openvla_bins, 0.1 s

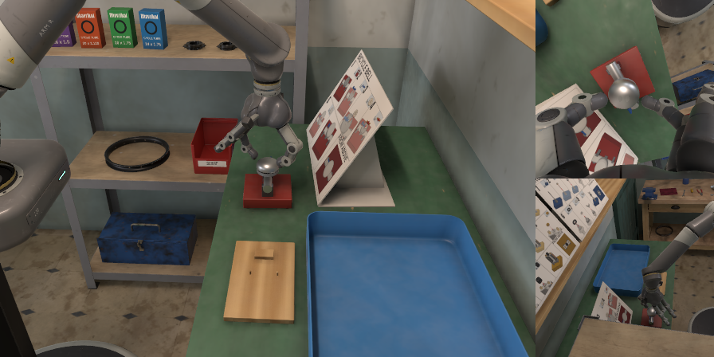R -1 -47 1182, 0 85 53, -86 -27 43, 54, tips 0 -40 163, 30 124 158, 0 38 164, -30 123 159. Camera 1517, 0 -85 -53

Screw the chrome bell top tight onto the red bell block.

128 129 128 128 108 115 91 128 128 128 128 128 128 128 128 128 128 128 128
